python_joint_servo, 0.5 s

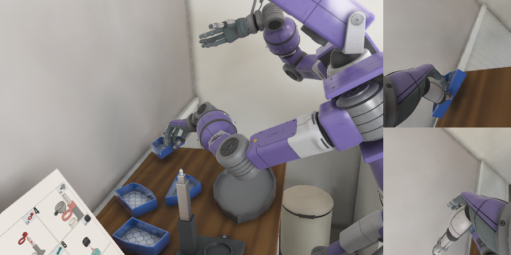R joints 83 62 -9 136 -130 89 -27, 513 -257 1246, 82 57 -3, 50 -75 -43, 96, tips 15 -12 123, 21 106 124, 4 106 125, -13 107 122. L joints 89 -4 -71 68 6 -59 33, 645 -162 857, 46 13 -88, -74 61 -29, 0, tips 17 -42 124, 21 -57 125, 3 -53 125, -13 -51 121. Torso joints 380. Base. Camera 206 916 1417, 29 -87 -39, -96 -28 -8
right.servo_j([1.451, 1.081, -0.155, 2.380, -2.273, 1.560, -0.470])
right.gripper.move(0.096)
right.move_thumb(0.015, -0.012, 0.123)
right.move_index(0.021, 0.106, 0.124)
right.move_middle(0.004, 0.106, 0.125)
right.move_ring(-0.013, 0.107, 0.122)
left.servo_j([1.555, -0.078, -1.242, 1.187, 0.109, -1.023, 0.573])
left.gripper.move(0.000)
left.move_thumb(0.017, -0.042, 0.124)
left.move_index(0.021, -0.057, 0.125)
left.move_middle(0.003, -0.053, 0.125)
left.move_ring(-0.013, -0.051, 0.121)
torso.move(0.380)
base.move(0.000, 0.000, 0.000)

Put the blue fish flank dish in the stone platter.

right.servo_j([1.452, 1.081, -0.155, 2.380, -2.274, 1.562, -0.469])
left.servo_j([1.515, 0.249, -1.249, 1.739, 0.354, -0.982, 0.336])
left.move_thumb(0.018, -0.076, 0.105)
left.move_index(0.020, -0.035, 0.114)
left.move_middle(0.004, -0.044, 0.119)
left.move_ring(-0.012, -0.048, 0.120)
